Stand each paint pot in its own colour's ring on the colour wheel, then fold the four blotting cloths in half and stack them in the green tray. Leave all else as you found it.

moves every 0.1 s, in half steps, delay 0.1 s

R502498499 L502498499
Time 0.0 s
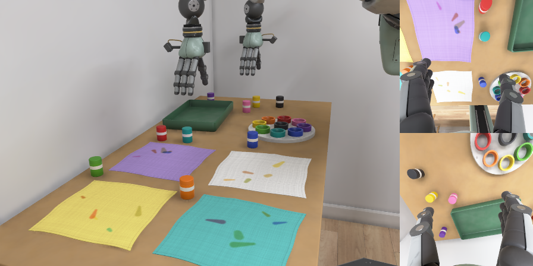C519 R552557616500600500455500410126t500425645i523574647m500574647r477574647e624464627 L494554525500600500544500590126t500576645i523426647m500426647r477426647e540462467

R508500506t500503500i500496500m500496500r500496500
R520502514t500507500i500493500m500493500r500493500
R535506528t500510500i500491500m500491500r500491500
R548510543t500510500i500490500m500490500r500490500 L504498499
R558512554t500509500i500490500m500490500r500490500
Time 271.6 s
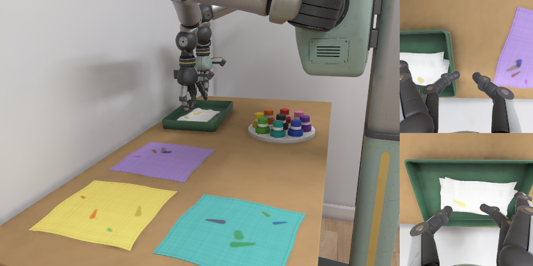C519 R501579618500600500482500402057t500462645i523593636m500536647r477599633e566481637 L486582564500600500457500410031t500525645i523397629m500476647r477399631e486480494

R485500437500474500500i500507495 L481496443500532500500t500512500m500488500
R483498432500470500500i500504497 L479498437500534500500t500510500m500491500
R483498430500468500500r500504496 L478496436500534500500
R483498430500468500500 L478496434500536500500
R485498431500470500500i500502498e463492460 L480496433499536498500
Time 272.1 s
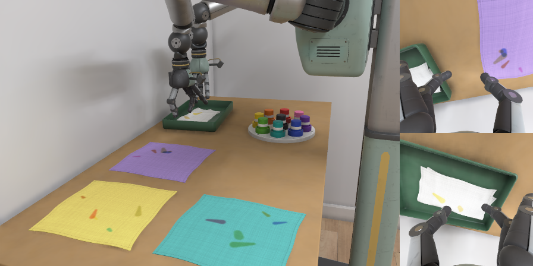C519 R496579601501600500509500400059t500461645i523601631m500538647r477598633e557481629 L481581548499600500432500427058t500538645i523397629m500463647r477399631e483477479

R485498431500470500500 L478496436499536498500
R483498432501468502500r500504496 L478496436500536500500
R483498430498468501500 L478496436500536500500
R483498432498470501500 L479496437500536500500
R485498431500468500500 L479496437498536501500
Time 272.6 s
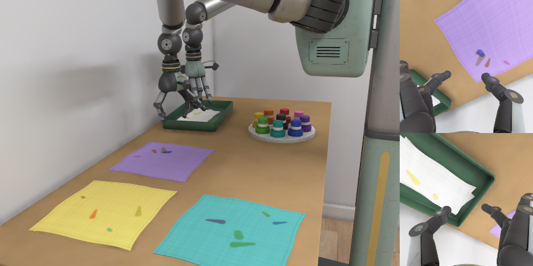C519 R491579583501600500537500407059t500461645i523601631m500538647r477598633e548479618 L474581531500600501411501454059t500539645i523397629m500462647r477399631e482474463

R485500431500468500500r500504496 L478496436498536501500
R483498432498468501500 L480496435500536500500
R483498432498468501500e471496444 L481496437500536500500
R485498431501468502500e471494440 L479496437500536500500e505510446
R486498433501470502500r500504496e473498439 L480496439500536500500e504524442
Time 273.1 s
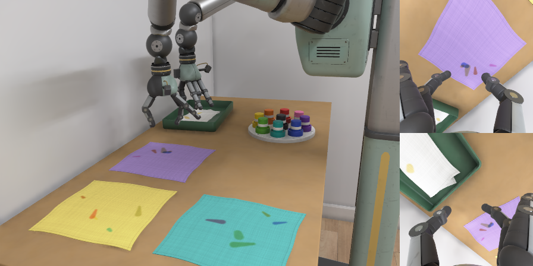C519 R486579564501600500563500423059t500461645i523601631m500538647r477598634e540478604 L468580514500600500401500487060t500539645i523397629m500462647r477399631e484473447

R484498434500470500500 L481496437498536501500e507520447
R483498432498468501500 L479496437498536501500e511506452
R484500434498468501500 L480496439500536500500e512506456
R486500435500470500500r500504497 L480498439500536500500e512518449
R486508435500468500500 L481508439498536501500
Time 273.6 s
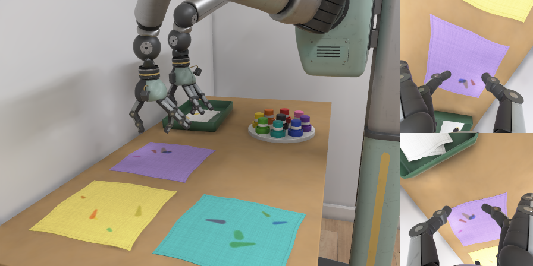C519 R481579546501600500583500444059t500461645i523601631m500538647r477597634e535479587 L461580497501600501402500520060t500539645i523397629m500462647r477399631e487477432

R485518437499470503500 L483520443498534501500
R490534451499480503500r500504496 L485532456500522500500
R494546468 L490544472500510500500e499540484
R499550484r500504497 L497546486e494540496
R502546493500500500500r500503498 L501544496
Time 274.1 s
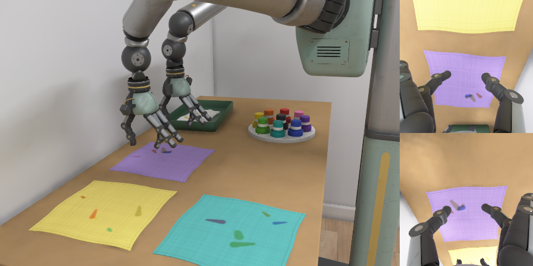C519 R478588532500600500592500460059t500461645i523601631m500538647r477599632e532486574 L457588484501600500408501540060t500539645i523397629m500462647r477399631e488485426

R504538499r500503497 L503536501
R503530501r500501499e496538495 L504530501e494526502
R503524501r500502498 L502522499e497526497
R504518501 L502516499e497522499
R504508501 L503506501
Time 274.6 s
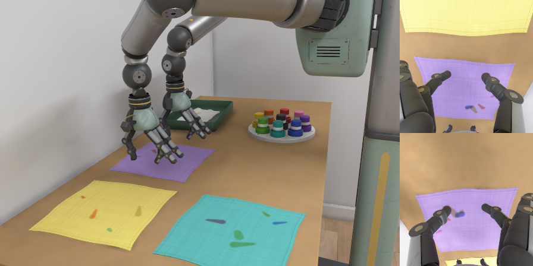C519 R478597532500600500592500460059t500461645i523601631m500538647r477601631e531493573 L457597484501600500408500540060t500539645i523397629m500462647r477399631e487491426

hold
hold
hold
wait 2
L503498501
L503498503
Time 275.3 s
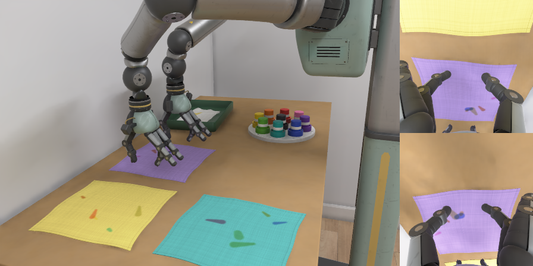C519 R478598532500600500592500460059t500461645i523601631m500538647r477601631e531493573 L457598484501600500408500540060t500539645i523397629m500462647r477399631e487491426

hold
hold
hold
R503506503 L506504504
R504514505 L510512509
R504520505 L510518511
